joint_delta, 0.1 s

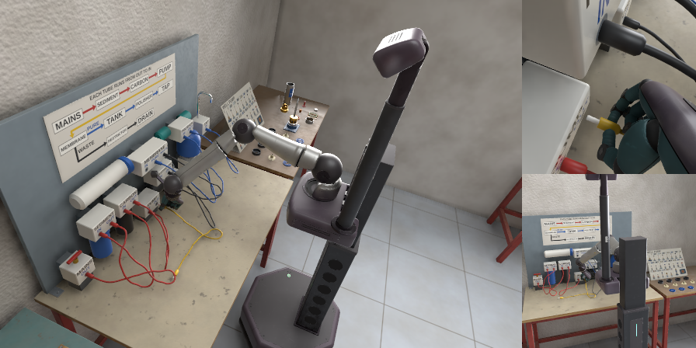R joints 3 84 45 63 92 -61 -16, 688 150 49, 36 31 -88, -3 -94 -34, 0, tips 18 37 105, 19 58 107, 7 45 62, -10 44 56, -22 42 51. Torso joints 779. Base. Camera 43 1063 1161, 19 -76 -62, -93 -35 14

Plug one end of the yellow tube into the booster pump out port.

R504495498516497501510501t504520487i505476483m500501498r499501498l500501498 B500500500
